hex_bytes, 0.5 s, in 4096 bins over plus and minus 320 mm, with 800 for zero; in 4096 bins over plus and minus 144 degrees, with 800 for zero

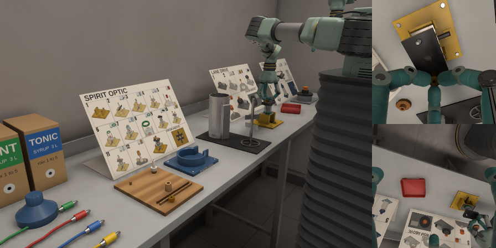R 737 87 1445, 0 100 0, -79 0 -61, 142, tips 0 -82 147, 71 41 147, -71 41 147. L 403 325 1349, -1 100 0, 85 1 -53, 12, tips 0 14 132, 12 -6 132, -12 -6 132. Base. Camera 458, 0 32 95, 100 1 0

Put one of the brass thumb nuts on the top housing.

8008008008008008000008008008008008008008008008008028008008048039D4FFF800800800800800800800800800800800800
